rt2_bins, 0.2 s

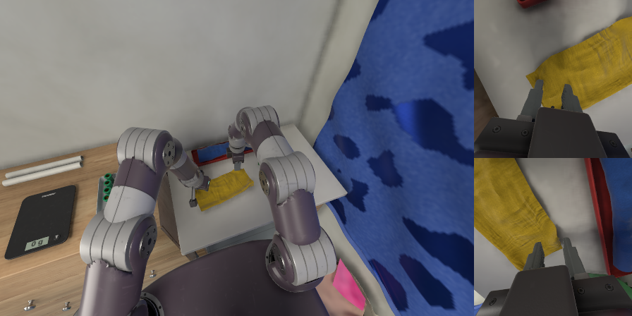R 539 -216 63, 1 2 -100, 98 -20 1, 34. L 475 -32 65, 27 -14 -95, -51 -86 -2, 34. Base. Head -20 52. Camera 14 -27 832, 58 -21 -79, -34 -94 0

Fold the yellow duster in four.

0 128 131 130 128 128 154 163 121 124 129 126 123 138 164 128 128 128 128 128
